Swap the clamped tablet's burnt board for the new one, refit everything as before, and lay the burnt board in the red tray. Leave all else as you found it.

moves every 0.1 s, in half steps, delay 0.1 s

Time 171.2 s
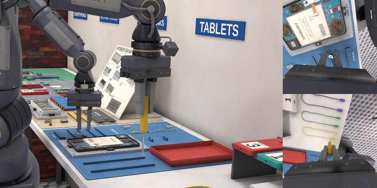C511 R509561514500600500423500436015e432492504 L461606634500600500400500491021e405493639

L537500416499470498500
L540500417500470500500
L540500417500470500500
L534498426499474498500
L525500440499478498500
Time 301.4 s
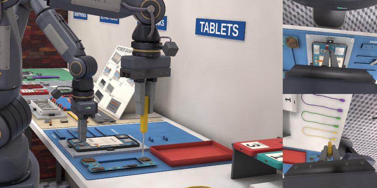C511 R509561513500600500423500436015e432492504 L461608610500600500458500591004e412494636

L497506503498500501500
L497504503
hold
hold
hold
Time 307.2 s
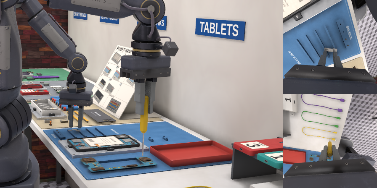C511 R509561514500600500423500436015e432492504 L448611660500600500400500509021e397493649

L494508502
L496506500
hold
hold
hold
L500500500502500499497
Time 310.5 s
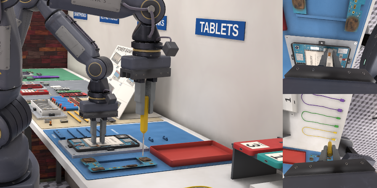C511 R509561513500600500423500436015e432492504 L474608606500600500409500458016e419496621

hold
hold
L498500501
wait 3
L498500501500498500500
L499502503
L499504503
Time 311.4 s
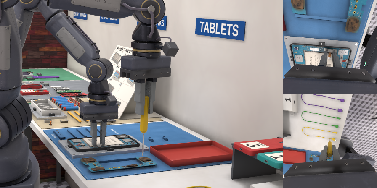C511 R509561513500600500423500436015e432492504 L475609605500600500410500457016e420496621

hold
L496502501
L496502501
hold
hold
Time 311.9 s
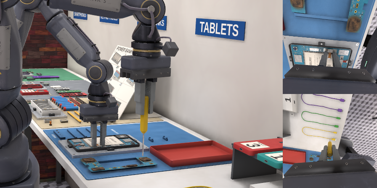C511 R509561513500600500423500436015e432492504 L475610606500600500410500457016e420497621

hold
L498498501500500500505
hold
hold
L498500501
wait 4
L498490501
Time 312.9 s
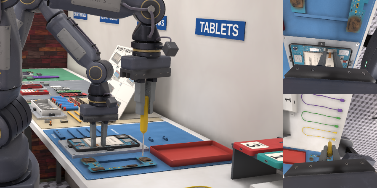C511 R509561513500600500423500436015e432492504 L475610606500600500410500457021e420497621

L496480501
L491480505500506500500
L486486514500514500500
L472494529500530500500
L461498544500546500500
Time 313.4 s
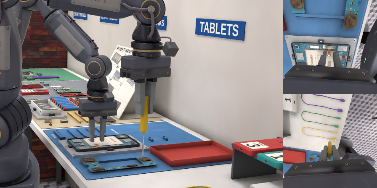C511 R509562513500600500423500436015e432492504 L472606609500600500405500469021e416495625

L453498551500554500500
L446498556500558500500
L446500556500560500500
L449500557500558500500
L449500557500560500500
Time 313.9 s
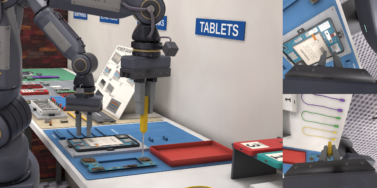C511 R509561513500600500423500436015e432492504 L458606624500600500403500522021e404492638

L448498555500558500500
L450498555502558499500
L450500555502560499500
L448500555501560502500
L448500555501558502500
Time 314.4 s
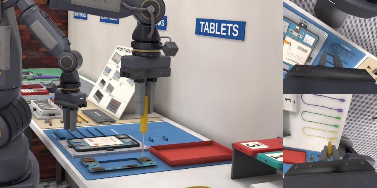C511 R509561514500600500423500436015e432492504 L445606639500600500430500571021e390492647

L454500549500552500500
L462504542500544500500
L476516526503528501500
L489524510503512501500
L497516503500504500500
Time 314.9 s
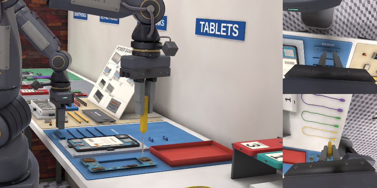C511 R509561514500600500423500436015e432492504 L437610649500600500457500590021e385492650

L498504501
hold
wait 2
L498500501500500500497
hold
hold
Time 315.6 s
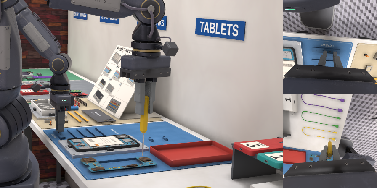C511 R509561514500600500423500436015e432492504 L436610649500600500457500590018e385492650

L497498499500500500497
hold
L498500501500500500497
L498500501
L500500500500500500497
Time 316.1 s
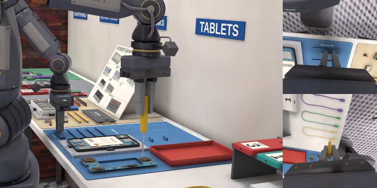C511 R509561514500600500423500436015e432492504 L436610649500600500457500590013e386492650

L499502498
L499506498
L498508501502502499500
L498508501
hold
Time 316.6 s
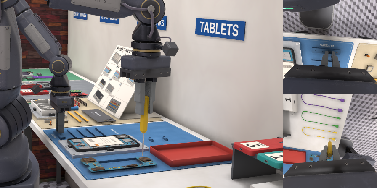C511 R509561514500600500423500436015e432492504 L437612649500600501458499591010e388493650

hold
hold
hold
L497500499500500500497
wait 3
L498502501500500500497
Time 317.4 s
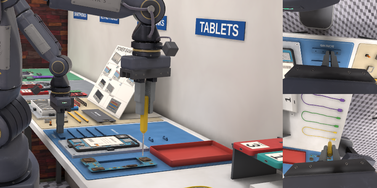C511 R509561514500600500423500436015e432492504 L437612649500600501458499591005e388493650

hold
hold
L498500501500500500507
hold
hold
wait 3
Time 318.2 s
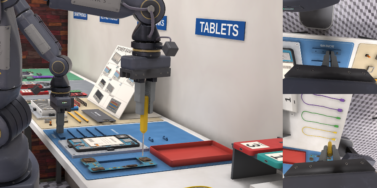C511 R509561514500600500423500436015e432492504 L437612649500600500458499591005e388493650

hold
L498498501
L498494501
L497492499
L497490499
L497478499
L502468495
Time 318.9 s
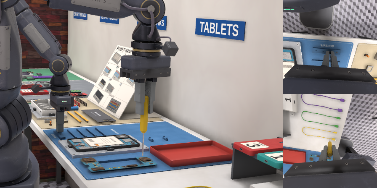C511 R509561514500600500423500436015e432492504 L436610649499600500458499591005e385492649

L515472477
L533484458
L546494440
L557498428
L561498422
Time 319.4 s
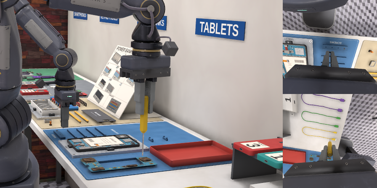C511 R509561514500600500423500436015e432492504 L445605638499600501458499591005e392492647

L561498422
L559500423
L561500422
L562498424
L560498425
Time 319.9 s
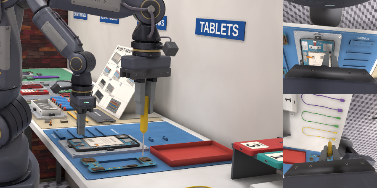C511 R509561514500600500423500436015e432492504 L462605617499600501458499591005e411494638

L552500434
L541502444
L524508468
L510514486
L503510497
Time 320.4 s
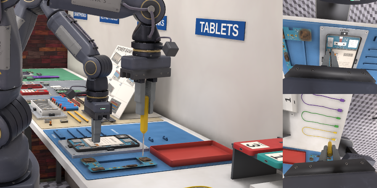C511 R509561513500600500423500436015e432492504 L474607602499600501458499591005e421498631

hold
hold
hold
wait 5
L497502503499498498500
L497504503
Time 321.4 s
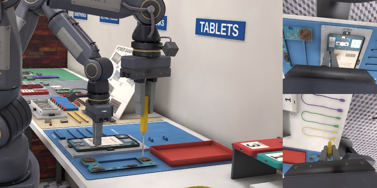C511 R509561513500600500423500436015e432492504 L474608602500600500458499591005e422498631

L499504503
L498504501
hold
hold
L498498501
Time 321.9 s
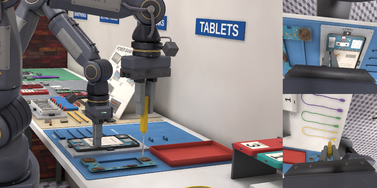C511 R509561513500600500423500436015e432492504 L474609602500600500457500590005e422498631

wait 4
L497498499
hold
hold
hold
L498502501
L498504501
hold
